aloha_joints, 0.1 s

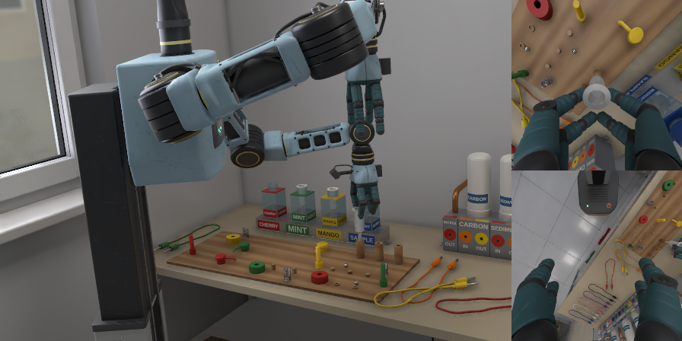R joints 109 21 -88 98 109 -97 -12, 411 -17 1257, 0 0 -100, 0 100 0, 112, tips 19 -66 131, 19 66 131, -19 66 131, -19 -66 131. L joints 15 39 -9 88 40 -98 -76, 460 393 942, 0 0 -100, -14 99 0, 21, tips 19 19 130, 19 -19 131, -19 -7 127, -19 8 127. Torso joints 857. Base. Camera 234 -1265 1482, -4 97 -24, 100 2 -8
[0.257, 0.677, -0.151, 1.543, 0.699, -1.706, -1.335, 0.19, 0.019, 0.019, 0.130, 0.019, -0.019, 0.131, -0.019, -0.007, 0.127, -0.019, 0.008, 0.127, 1.908, 0.366, -1.530, 1.707, 1.906, -1.686, -0.204, 1.00, 0.019, -0.066, 0.131, 0.019, 0.066, 0.131, -0.019, 0.066, 0.131, -0.019, -0.066, 0.131, 0.857, 0.000, 0.000, 0.000]

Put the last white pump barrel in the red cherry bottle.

[0.294, 0.714, -0.118, 1.637, 0.747, -1.829, -1.299, 0.06, 0.019, 0.011, 0.128, 0.019, -0.005, 0.127, -0.019, -0.005, 0.126, -0.019, 0.006, 0.127, 1.908, 0.367, -1.530, 1.708, 1.905, -1.685, -0.203, 1.00, 0.019, -0.066, 0.131, 0.019, 0.066, 0.131, -0.019, 0.066, 0.131, -0.019, -0.066, 0.131, 0.857, 0.000, 0.000, 0.000]
